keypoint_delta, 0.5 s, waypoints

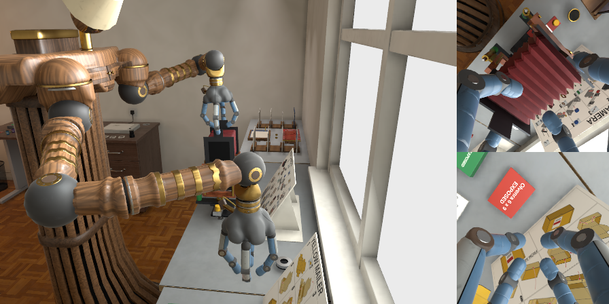R 40 595 741, 0 100 0, 99 0 -15, 36, tips 0 -28 179, 28 0 179, 0 28 179, -28 0 179. L -42 407 1469, 7 100 1, 14 -2 99, 145, tips 0 83 178, 32 0 171, -1 -82 178, -33 0 172. Base. Camera 835, -1 34 94, 100 2 0

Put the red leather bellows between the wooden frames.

R500500500499500500499500501t500500500i501500500m500500500r500500500 L500512500498501486502499514t500465496i500500500m499549492r500500500 B500499500
